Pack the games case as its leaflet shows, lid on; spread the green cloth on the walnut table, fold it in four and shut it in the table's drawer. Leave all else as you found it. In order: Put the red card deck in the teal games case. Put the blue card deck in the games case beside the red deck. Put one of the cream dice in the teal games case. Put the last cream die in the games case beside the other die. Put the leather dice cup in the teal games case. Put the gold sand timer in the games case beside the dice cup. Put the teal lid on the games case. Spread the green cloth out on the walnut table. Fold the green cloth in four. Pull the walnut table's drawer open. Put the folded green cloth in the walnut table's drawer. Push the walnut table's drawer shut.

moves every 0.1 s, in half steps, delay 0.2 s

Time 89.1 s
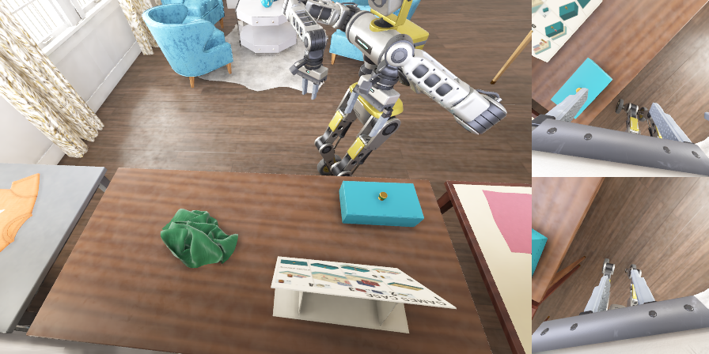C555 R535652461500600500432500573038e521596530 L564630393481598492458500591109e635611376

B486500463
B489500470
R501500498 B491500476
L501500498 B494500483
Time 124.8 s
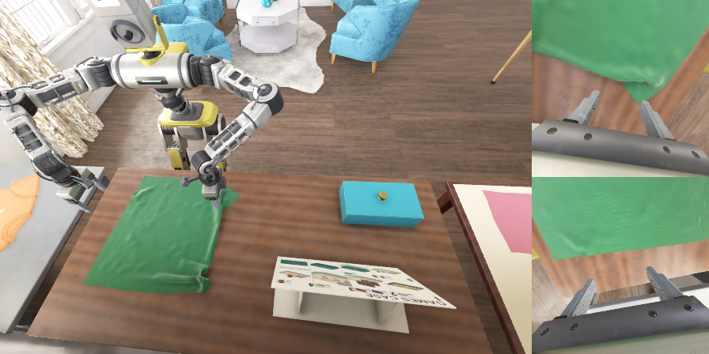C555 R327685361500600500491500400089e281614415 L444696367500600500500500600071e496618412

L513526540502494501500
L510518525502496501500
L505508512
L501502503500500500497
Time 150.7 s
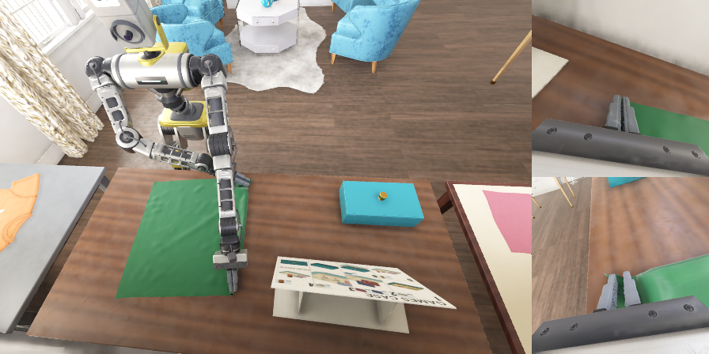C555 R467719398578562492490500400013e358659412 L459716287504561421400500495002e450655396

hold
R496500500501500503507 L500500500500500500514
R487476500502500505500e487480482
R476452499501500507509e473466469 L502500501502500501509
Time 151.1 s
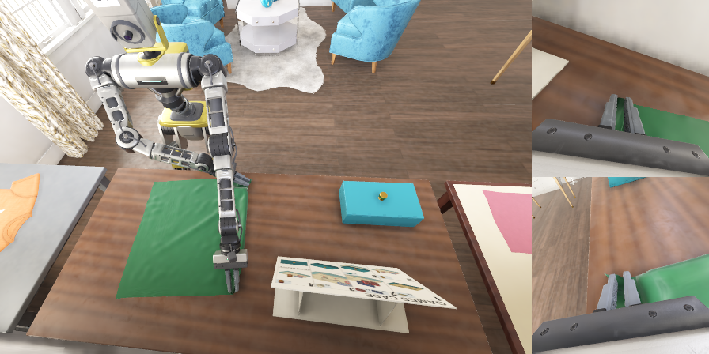C555 R467719398578562492490500400013e358659412 L459716287504560420400500495013e450656397

R465442494502498510500e467458463 L502488501
R451446487502498514508 L504478506504504500500
R425458471502500519500 L501464516510508498500
R400470459502500523508 L499452524513514497507
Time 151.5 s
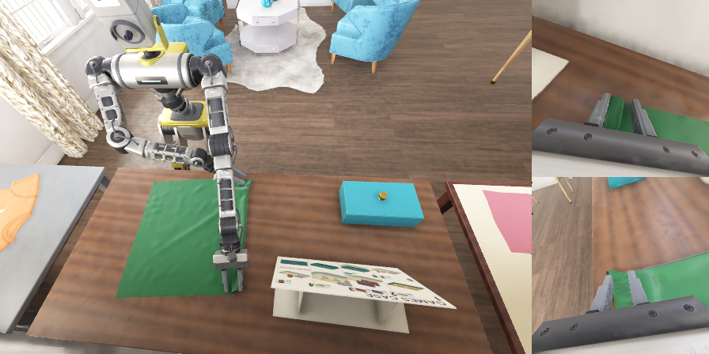C555 R462711397574566493491500400026e352653406 L459715287503560420400500495036e450658398

R387476453503500526500 L496456534514522494500
R385478452502500528508e432442475 L495460542517532488507
R386478450502498528500e433444482 L492468552520542483500
R385478449502498528508e434450489 L491474558521550479507
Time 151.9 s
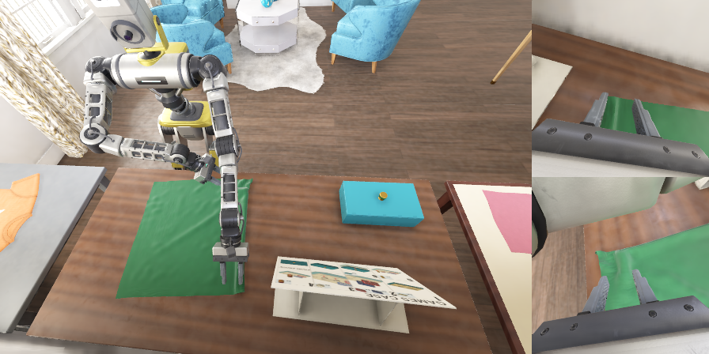C555 R442703390563578494490500400042e338642399 L459706292497567426400503506043e453666404

R382476450504500529500e433454496 L493478564523554476500
R382476450504500529508e437456500 L495478564523554476506
R384476451502500528500e447460503 L495478564523554476500
R384476451502500528508e450464506 L497478564523554476507
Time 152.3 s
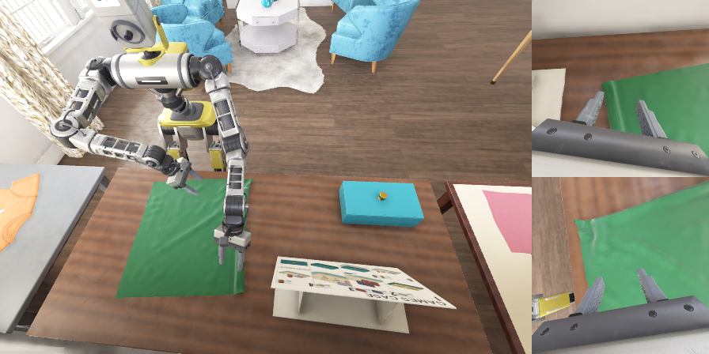C555 R417698380545589496491500400058e323631397 L458700304485579441410514541057e461668408

R382476450502500528500e454464508 L499476564522554478500e534482499
R382476450502500528508e460466509 L499476564522554478507e521492497
R384476451502500528500e463470511 L499476564523554476500e525484495
R386474450503500526506e470470510 L499474564523554476506
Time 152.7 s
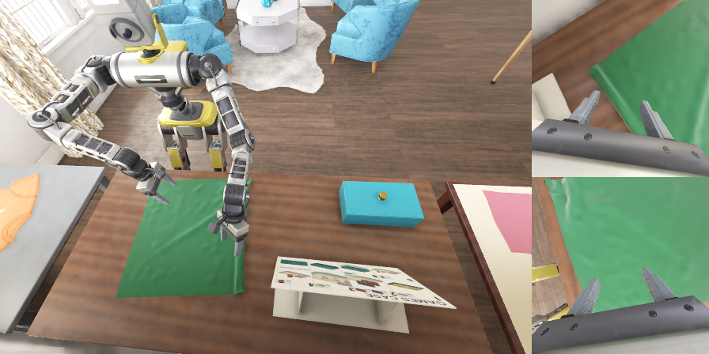C555 R391692369526596497491500400074e312622398 L457695319481590462437519575070e468665409

R399478456504500524500 L503474566525554477500
R415480464501500521500 L503474562524552478505
R443486476499500515500 L503478553520546479500e526474497
R465492485500500509500 L505480545515538483500e533470501
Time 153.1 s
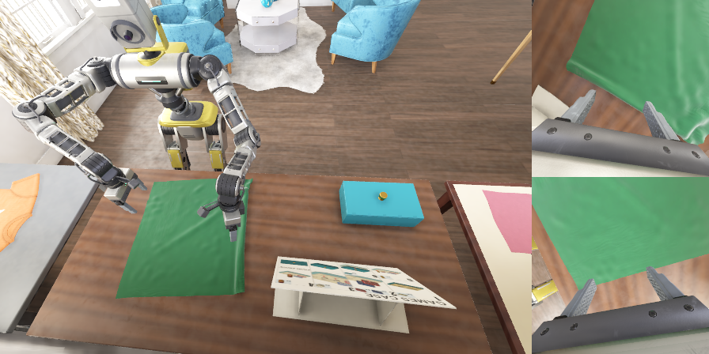C555 R366687360508600500491501400088e305616400 L458690333488598484476513596083e473662409

R486496493 L504486533513526488500e526476502
R496500498 L502492519508516493500e514484498
L500498509504508497500
hold
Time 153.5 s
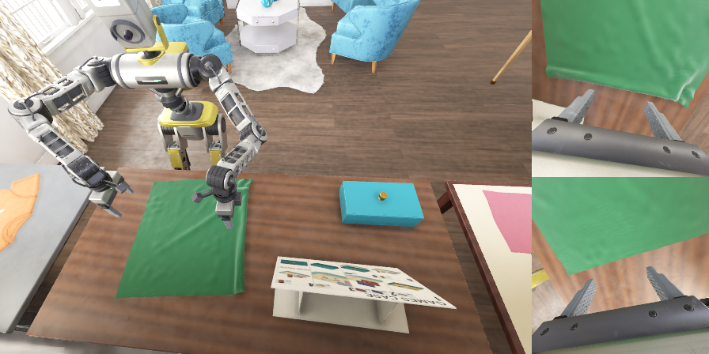C555 R357685356500600500491500400088e303615401 L459685343499600498505502600088e479657409

hold
R500500500 L499500497
hold
hold
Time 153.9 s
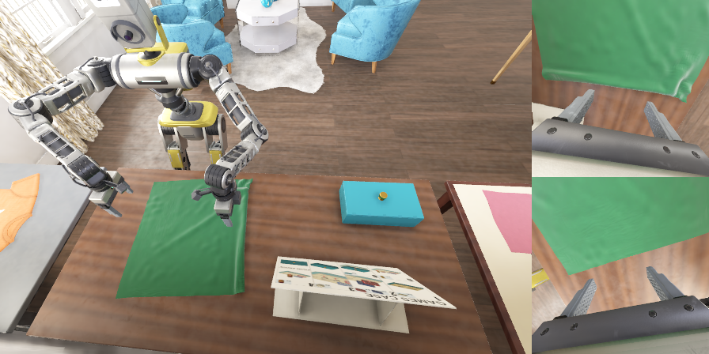C555 R357685356500600500491500400088e303615401 L459685344500600499509501600088e480656409

hold
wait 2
R503516490500498500504
R505534476500498500509
R510558462500496500500
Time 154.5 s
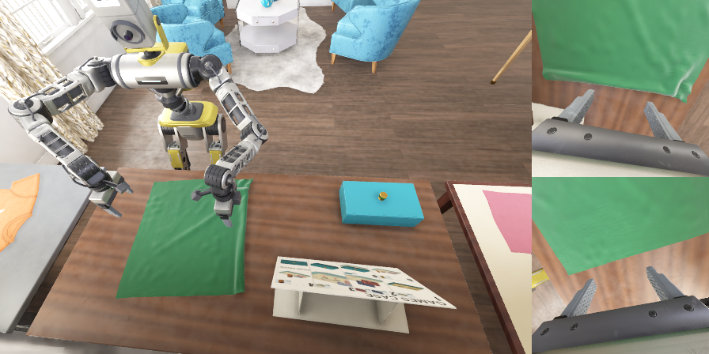C555 R357685356500600500491500400088e303615401 L458685344500600499509501600088e479656409

R512574450500494500505
R513580446500492500500
R512578448499494502503e572552489
R510572458497496501500
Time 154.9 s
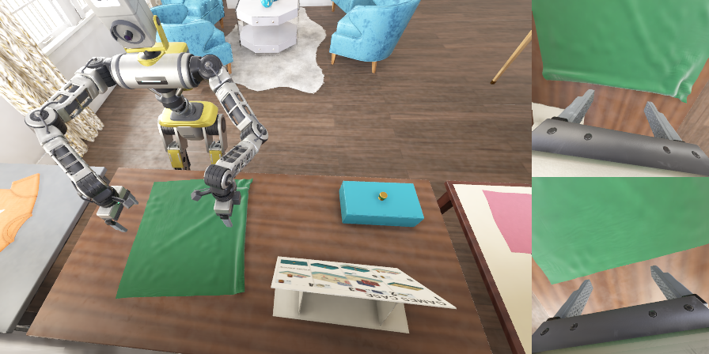C555 R359699347500600501495501400102e311623398 L458685344500600499509501600088e479656409

R508562470498496499500
R504554482
R502546492
R497538496
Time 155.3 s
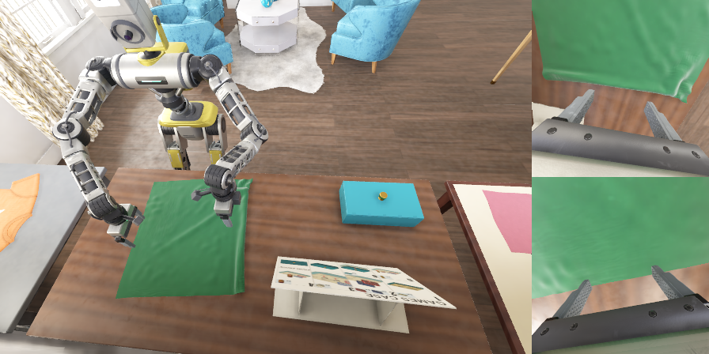C555 R361713339500600501498501400105e324634397 L458685344500600499509501600088e479656409

R490530497
R480516499
R469504500
R462502499
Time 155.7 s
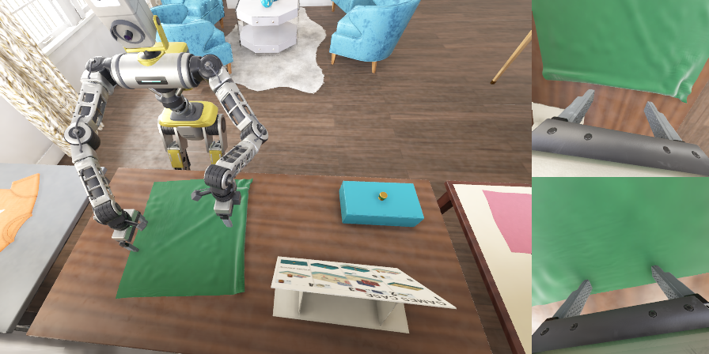C555 R360721338500600500499500400105e329640398 L458685344500600499509501600088e479656409

R462502499
R462502499
R463496502500500500497
R472472506e462470496
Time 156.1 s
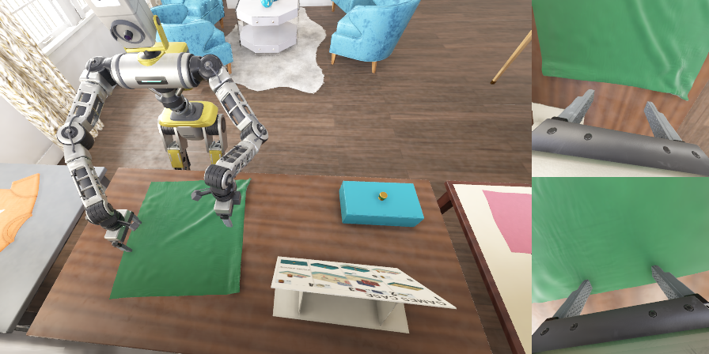C555 R352721338500600500498500400105e323640398 L458685344500600499509501600088e479656409

R482444509500504500496
R489424513
R493414514502506501496
R493410514502506501500
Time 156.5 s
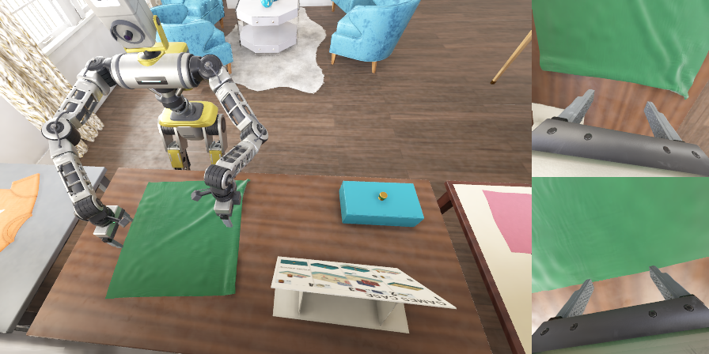C555 R347713340500600500497500400098e314634399 L458685344500600499509501600088e479656409

R495414515500506500497e468446506 Le500500500
R495422515500504500500e474450507
R496434513502504501500
R498454508
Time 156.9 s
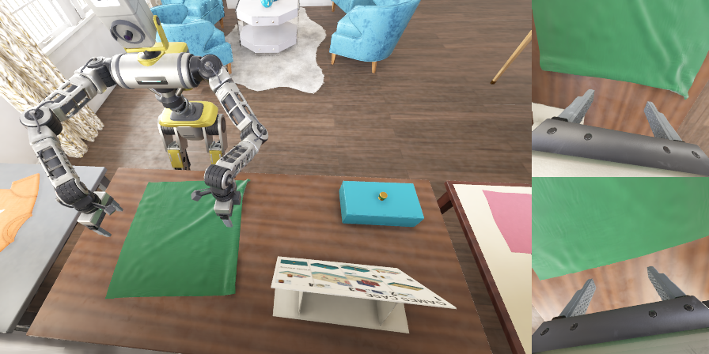C555 R346694343500600500493500400091e306623400 L458685344500600499509501600088e479656409

R498472504500502500500
R499488502
hold
R500500500
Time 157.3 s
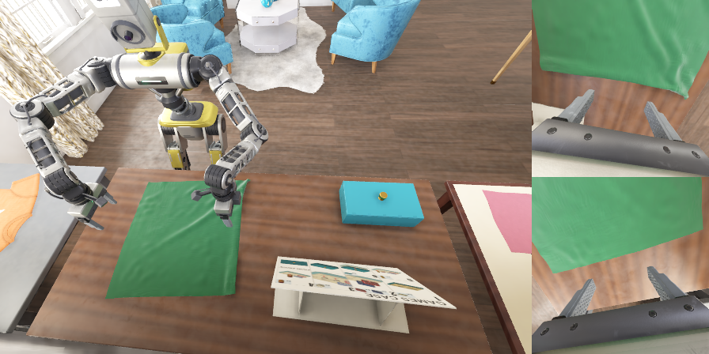C555 R345685345500600500491500400091e303617401 L458685344500600499509501600088e479656408

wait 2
R502514501500500500496 L500512500e505496503
R504530500500500500488 L498528499500500500491e513494506
R507548499 L496548498e514494507
R509564500500500500493 L497564496502500501483e507504508
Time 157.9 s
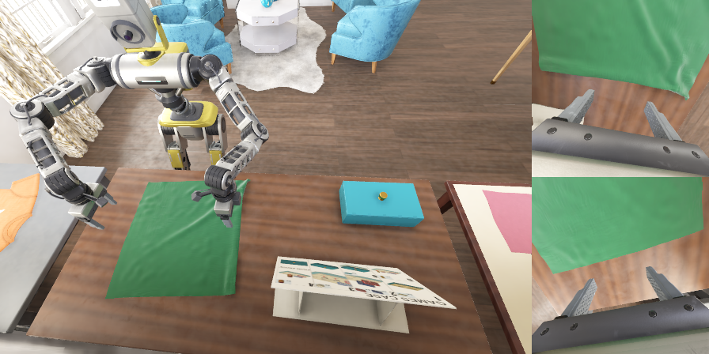C555 R345687345499600500491500400079e303617401 L458687344500600499509501600088e480656409

R511572501 L496570496
R511574501500500500492 L493572496500500500493
R511572501 L495572497
R509572500500500500496 L496570496500500500496
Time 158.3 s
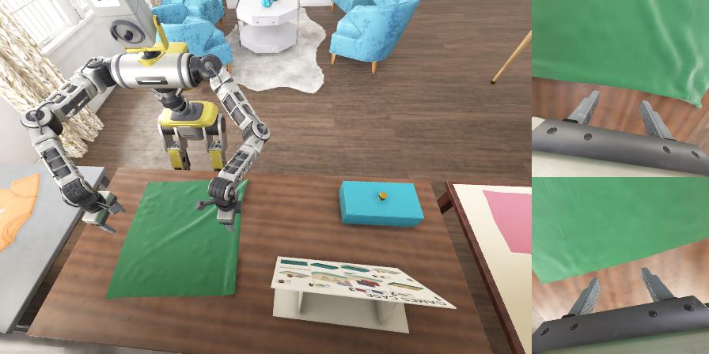C555 R348701345499600500491500400064e305624400 L457700343500600500509500600064e481657410

R509564500e523532498 L496564496
R506556501e521526499 L496556498
R504542502 L500542500
R500530500 L500528500
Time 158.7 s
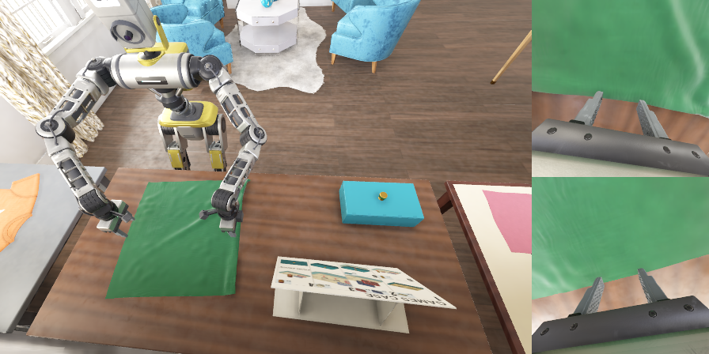C555 R349715345499600500491500400060e310632399 L456715342500600501509499600060e478661411

R500518500 L500516500
R500508500 L500510500
R500504500 L500506500
R500504500501500498490 L500504500500500500490
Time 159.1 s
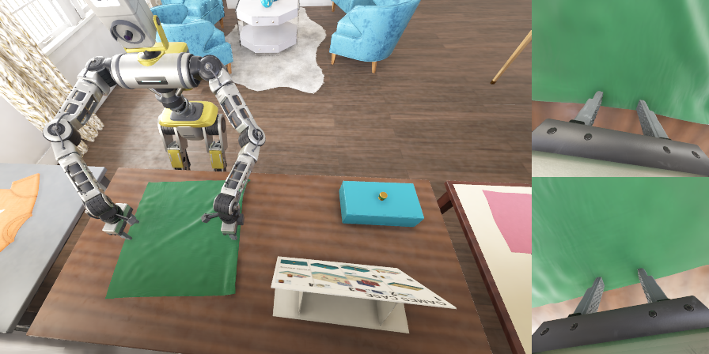C555 R350721345499600500491500400060e313637399 L456721343500600500509500600060e476663412

R498504499501500498490 L503504499500500500490
R497504501500500500490 L503504499500500500490
R497504501500500500490 L502504501500500500490
R500504500500500500490 L500504500500500500490
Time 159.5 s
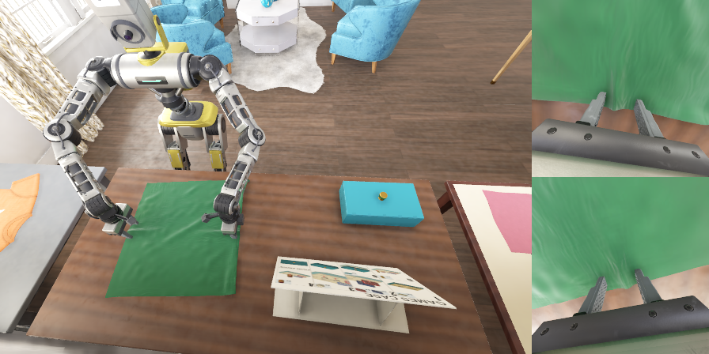C555 R350721345500600500491500400050e313637399 L456721342500600500509500600050e476663412

R498504499500500500490 L502504501502500501490
R497504501500500500490 L502504501502500501490
R498504499502500501490 L502504501501500498490
R500504500502500501490 L499504502501500498490
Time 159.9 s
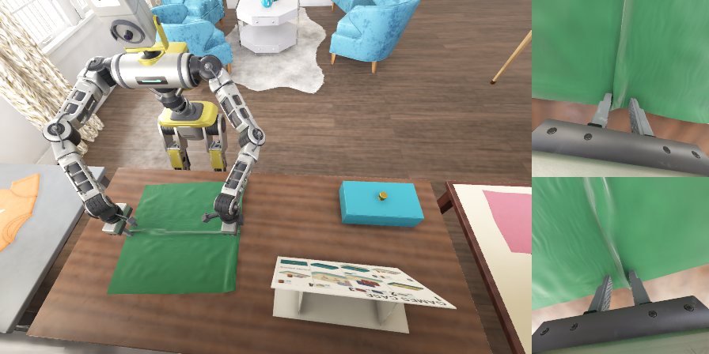C555 R350721345500600500491500400030e313637399 L456721342499600500509500600026e476663412

R500504500500500500490 L499504502500500500490
R499504502500500500490 L502504501500500500492
R499502502500500500495 L502502501502500501493
R500500500500500500495 L500500500502500501494
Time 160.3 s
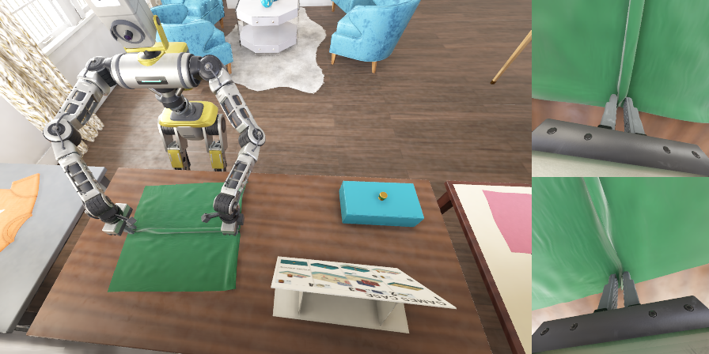C555 R350721345500600500491500400011e313637399 L456721342500600499509501600012e476663412

R500498500
hold
hold
R498500499 L500500500500500500490
hold
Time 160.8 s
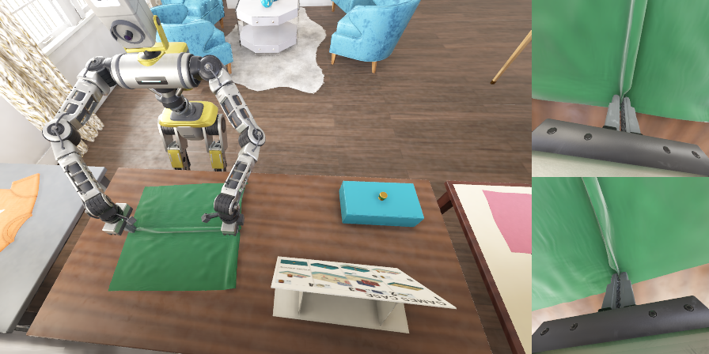C555 R350721345500600500491500400003e312637400 L456721342499600500509500600005e476663412

hold
L502500501
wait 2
L500500500
R500494500 L500494500
R500482500 L500482500
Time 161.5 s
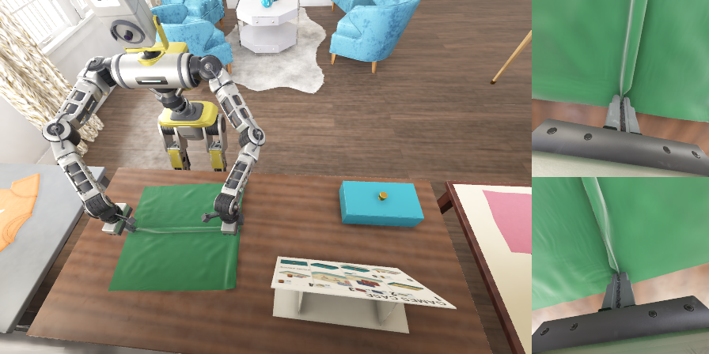C555 R350721345500600500491500400003e312637400 L456721342499600500509500600004e476663412

R500462500 L502462501
R498440499 L503440499
R494424499e478448500 L499424497498498499500
R488418501495500502500e470444503 L490418497494498499500
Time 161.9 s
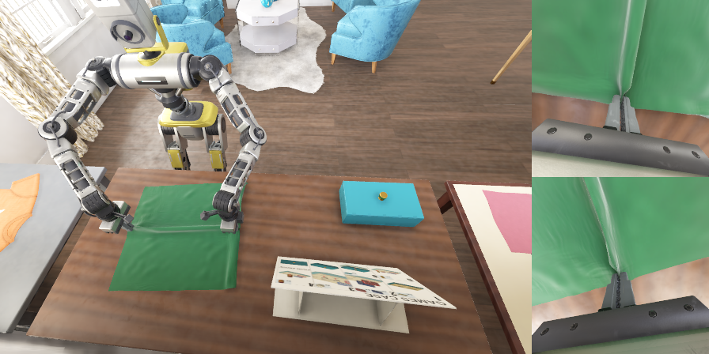C555 R350715345500600500491500400003e311634399 L457715343500600500509500600004e478662412

R479414501488500501500e454444511 L480414495489500499500
R468410502482500500500 L471410490484500501500
R459406502477500502500 L462406488477500502500
R454406502476500504500 L455406487475500501500
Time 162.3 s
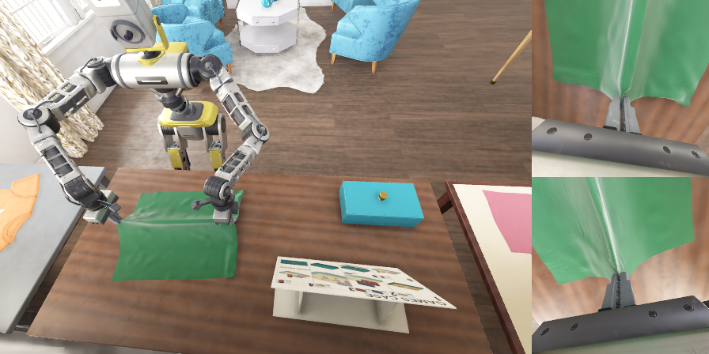C555 R346696345500600494491494401003e303623401 L453696342500600494509506599004e480658411

R453404501474500503500 L454406484475500501500
R453404501475500501500e444450546 L454406484474500503500e498474481
R454408502477500502500e451454545 L458408486474500503500e504464482
R460418500479500503500e459466542 L463418488477500502500e500468482
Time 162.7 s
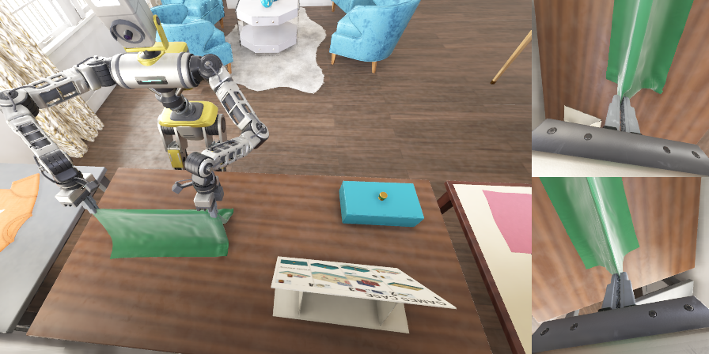C555 R336676346498597474491474404003e289611409 L444676339498597475509525596004e480654408

R469436500481500502500e467478535 L470434489481500502500e495476484
R478458500488500501500 L479458492487500500500e496482489
R487474500493500501500 L489476495e501482494
L496490498497500501500e503492499
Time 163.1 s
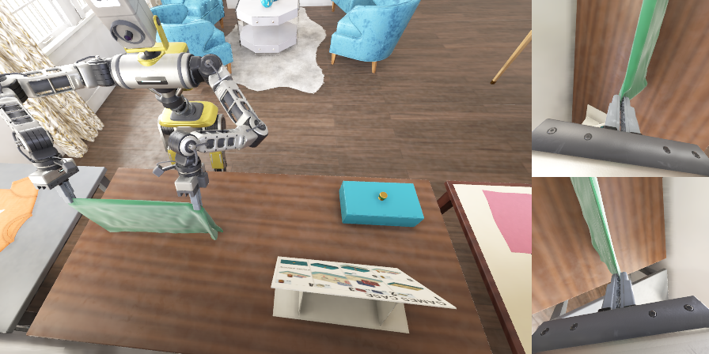C555 R328659346497591460492460409003e280603418 L436659337496592460508540591004e480647404

hold
hold
hold
hold
